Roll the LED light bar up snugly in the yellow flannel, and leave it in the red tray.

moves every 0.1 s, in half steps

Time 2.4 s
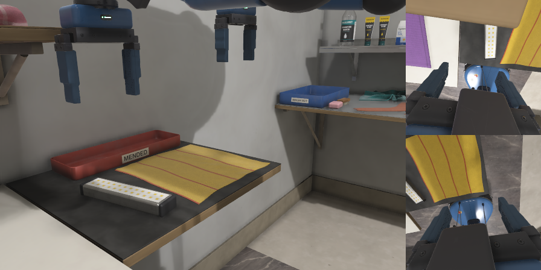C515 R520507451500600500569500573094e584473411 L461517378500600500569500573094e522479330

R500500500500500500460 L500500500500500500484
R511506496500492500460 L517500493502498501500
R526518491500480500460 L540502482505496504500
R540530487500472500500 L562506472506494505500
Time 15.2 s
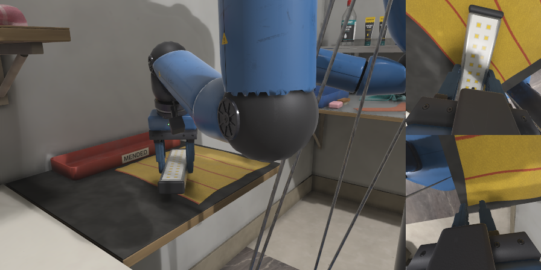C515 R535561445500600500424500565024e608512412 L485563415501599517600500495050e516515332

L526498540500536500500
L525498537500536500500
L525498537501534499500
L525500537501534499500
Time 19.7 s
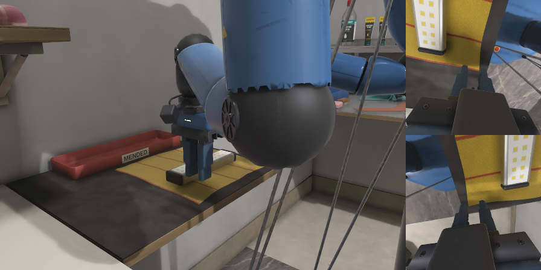C515 R535561445500600500424500566024e608512412 L496561399500600500576500435024e516514323

R496542502 L497542497
R497544503 L494546497
R497538503 L496538499
R497526500 L499526499
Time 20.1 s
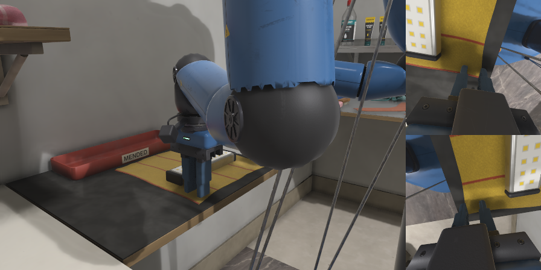C515 R535570445500600500424500566024e607512412 L495570399500600500576500435024e517514322

R500514500 L500516500
R500506500
R500502500500500500490 L500502500500500500490
R500504500500500500490 L500504500500500500490
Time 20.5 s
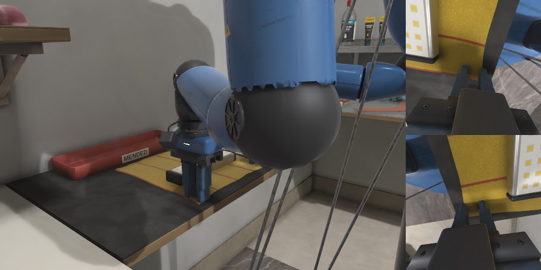C515 R535572445500600500424500565024e607512412 L495572399500600500576500435024e517514322

R500506500500500500490 L500506500500500500490
hold
R500506500500500500493 L500506500500500500493
R500506500499500499493 L499506499500500500493
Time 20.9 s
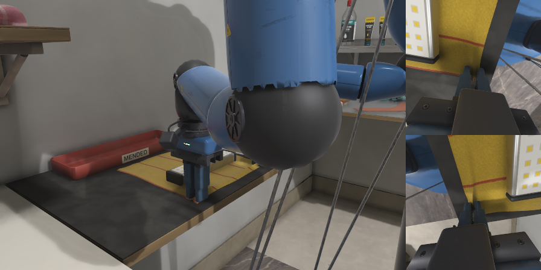C515 R535572445500600500424500565006e607512412 L495572399499600500576501435014e517514322

R501506501499500499495 L499506499499500499493
hold
hold
hold
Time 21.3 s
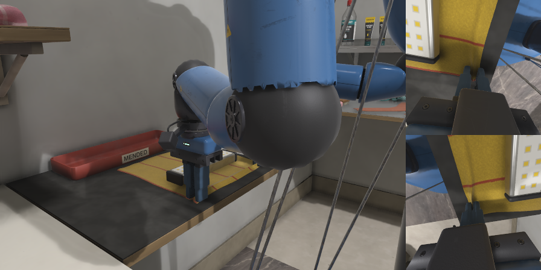C515 R535572445500600500424500565002e607512412 L495572399500600500576500435014e517514322

hold
hold
L500506500500500500495
hold
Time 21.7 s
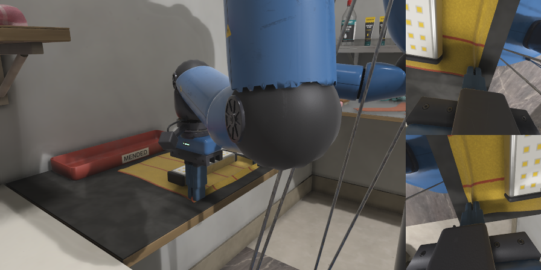C515 R535572445500600500424500565002e607512412 L495572399500600500576500435002e517514322

hold
R492478509 L489478506
R482452519 L478450515
R466440531 L464438530
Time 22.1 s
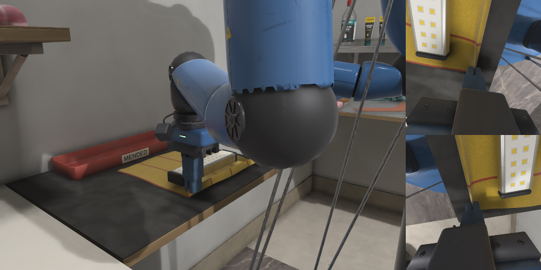C515 R533568446500600500424500565002e604513412 L494568400500600500576500435002e517514325

R453446541 L452444540
R444468549 L441468549
R441496552 L438498552
R455516540 L452518540
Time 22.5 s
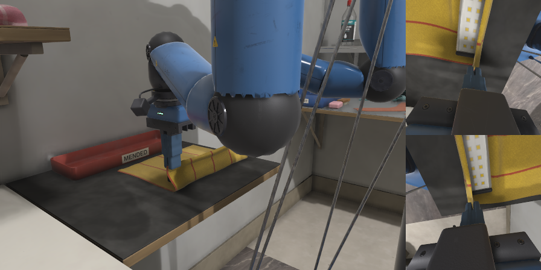C515 R521560457500600499424501565002e589516419 L481560411501600500576500435002e513516339

R471526525 L471526525
R489518512 L488518510
R499504501501500501526 L497506500500500503526
R501500499
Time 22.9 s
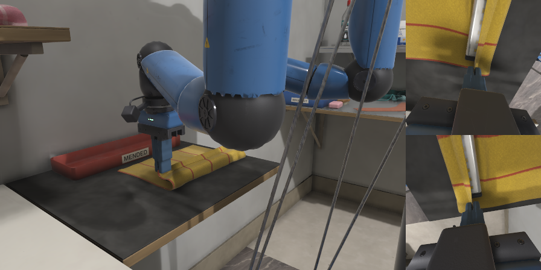C515 R517563460500600499424501565002e585516421 L477563415500600500576500435002e511516343

L501500499500500500500
hold
hold
L500500500
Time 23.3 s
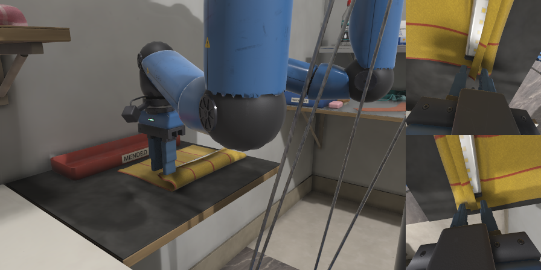C515 R517563461500600500424500565028e586516421 L477563415500600500576500435028e511516343

R498500496500500500516 L503500503500500500516
R481504480 L518504522
R461506469 L527508544
R447504492 L501506555
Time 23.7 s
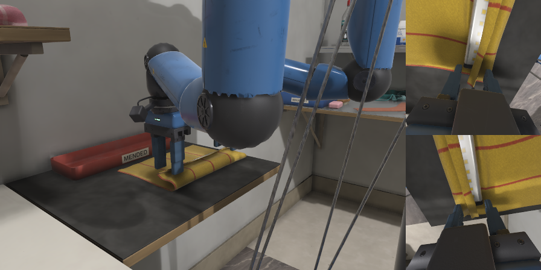C515 R513564457500600500424500565044e584516422 L480564419500600500576500435044e510516346

R440502526500500500480 L467500556500500500480
R440496553 L440496550
R443490567 L427492544
R446486576 L417486540
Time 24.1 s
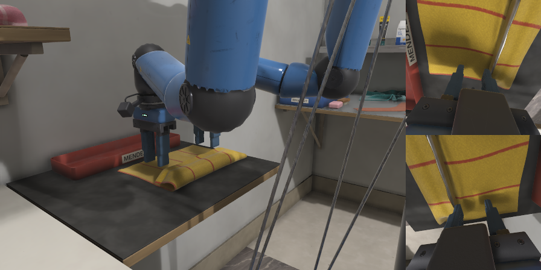C515 R500564467501600499424501566044e570515430 L469564431500600499576499435030e503514359

R451484580 L411484537
R456486571 L422484531
R465488555 L442488525
R483492530 L468494514
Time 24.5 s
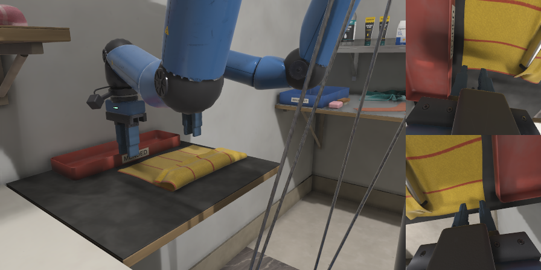C515 R490561482501600499424501565024e557511440 L452561438500600499576499434024e494510371

hold
hold
hold
hold
